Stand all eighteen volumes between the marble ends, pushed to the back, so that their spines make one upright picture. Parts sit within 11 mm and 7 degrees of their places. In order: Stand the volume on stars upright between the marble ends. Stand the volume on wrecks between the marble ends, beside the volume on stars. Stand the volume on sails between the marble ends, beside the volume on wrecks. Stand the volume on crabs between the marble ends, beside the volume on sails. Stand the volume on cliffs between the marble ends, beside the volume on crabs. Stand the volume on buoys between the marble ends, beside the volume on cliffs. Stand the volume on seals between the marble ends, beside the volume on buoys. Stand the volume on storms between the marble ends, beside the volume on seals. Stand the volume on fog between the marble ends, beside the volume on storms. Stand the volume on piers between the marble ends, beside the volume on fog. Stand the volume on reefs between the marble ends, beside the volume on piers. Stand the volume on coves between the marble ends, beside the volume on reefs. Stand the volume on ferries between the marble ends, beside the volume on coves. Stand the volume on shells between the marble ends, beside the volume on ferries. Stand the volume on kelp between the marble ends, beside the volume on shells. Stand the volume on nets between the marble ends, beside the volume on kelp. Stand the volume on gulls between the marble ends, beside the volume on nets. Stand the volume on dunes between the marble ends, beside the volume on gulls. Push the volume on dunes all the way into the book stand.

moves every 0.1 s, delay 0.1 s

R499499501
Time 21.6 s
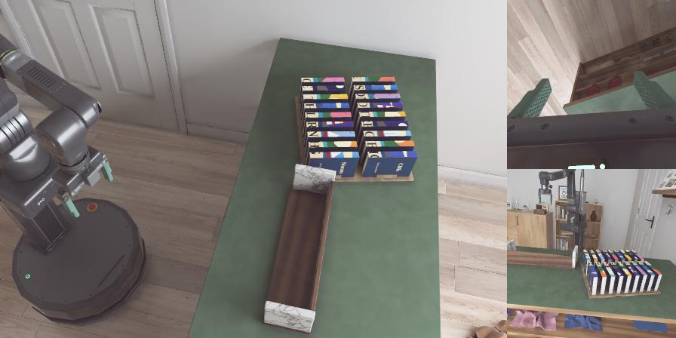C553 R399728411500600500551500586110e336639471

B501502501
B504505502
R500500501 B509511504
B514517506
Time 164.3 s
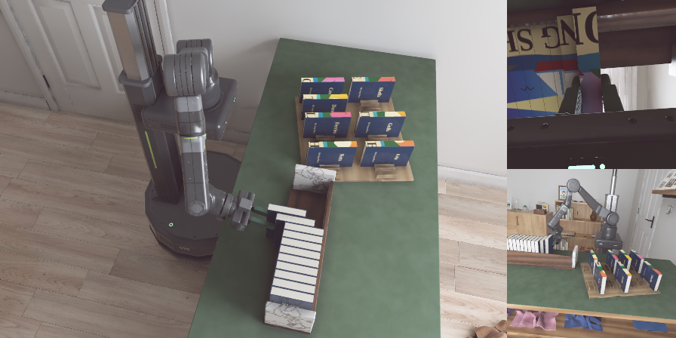C553 R515790427593528478523500597024e457684471

R514500496
R513500497
R511501497
hold
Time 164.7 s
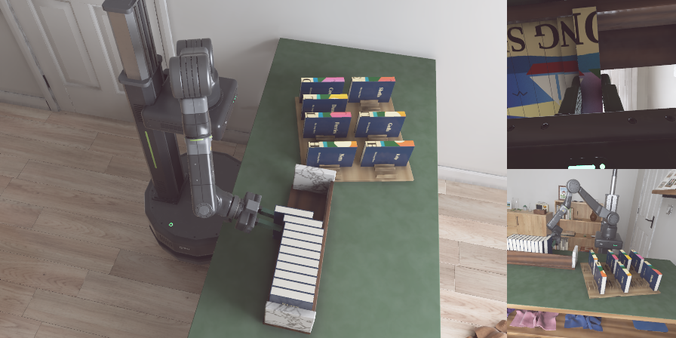C553 R520790426594527478523500597024e460685470

hold
hold
R501500499500501501510
R501500499500501501509
hold
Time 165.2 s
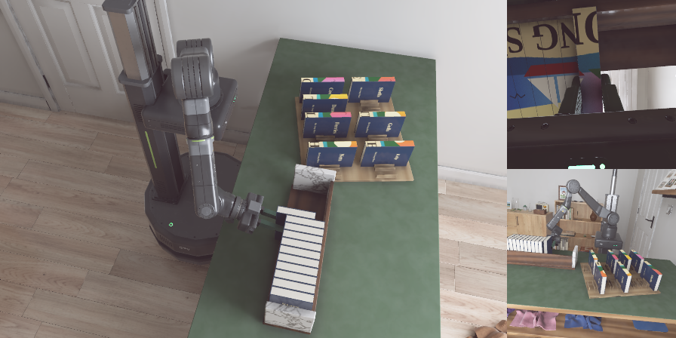C553 R521791426594528478523500597024e461686470

hold
hold
hold
R495498502
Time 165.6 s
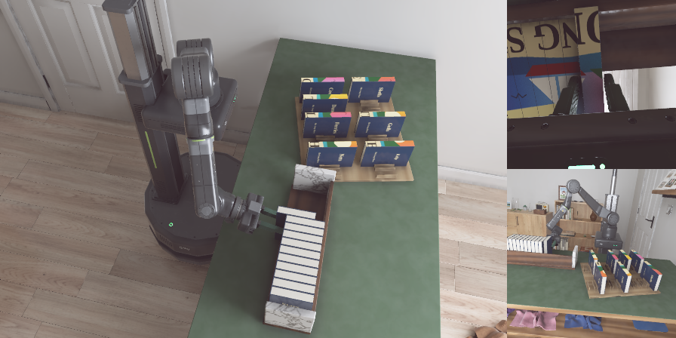C553 R521791425593528477524500597033e461685470

R485493505500500502500
R475487508500500504500
R470479509500499505500
R474472512501499509500
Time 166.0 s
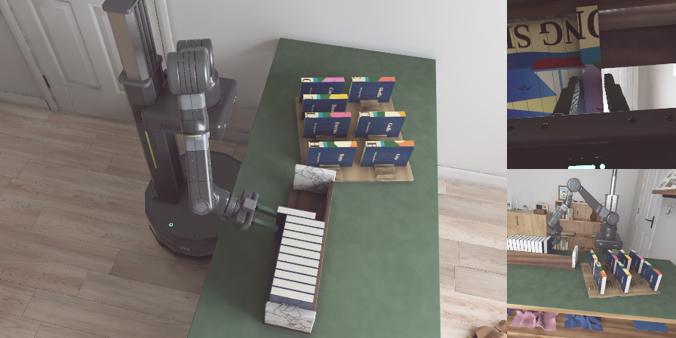C553 R516788427592530477524501597033e458681473

R485464517502498513500
R498465527502497516500
R508473539502497518500
R515485548502498518500
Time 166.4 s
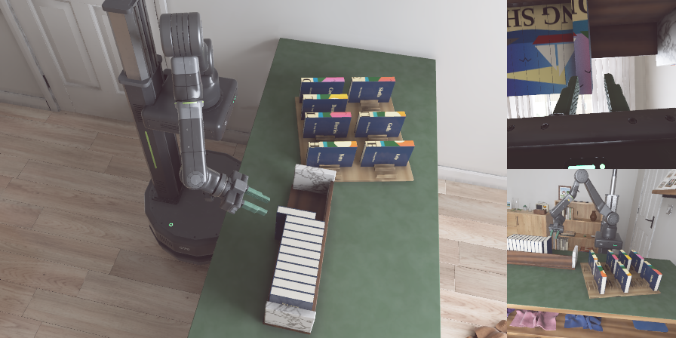C553 R509775434586546480521503598033e457663489

R519494552501498516500
R521500553501498514500
R521502553502498513500
R520502553502498513500
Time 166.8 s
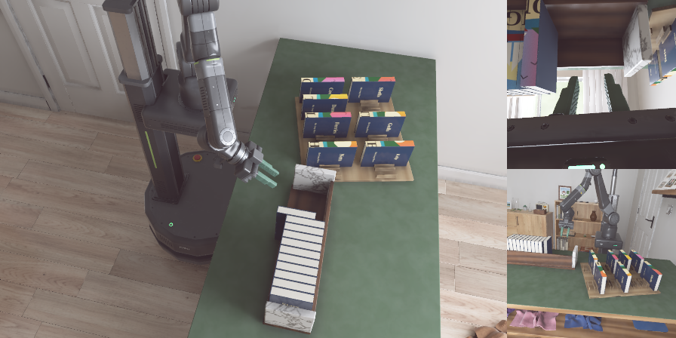C553 R516771455574566484517505598033e466650510

R520501553501498514500
R520501553501498514500
R520501553502498513500
R519502552502499513500
